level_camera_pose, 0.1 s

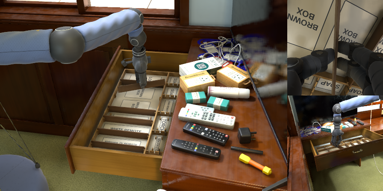R -75 1049 1470, 1 100 10, -14 -9 99, 0, tips 0 -10 176, 15 9 178, -15 10 178. Base. Camera 1823, -4 61 79, 100 7 0
R481762617501600510486491599000t500500500i500500500m500500500 B500500500

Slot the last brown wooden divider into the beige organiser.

R477762617502599510502490599000t500538475i500469482m500471483
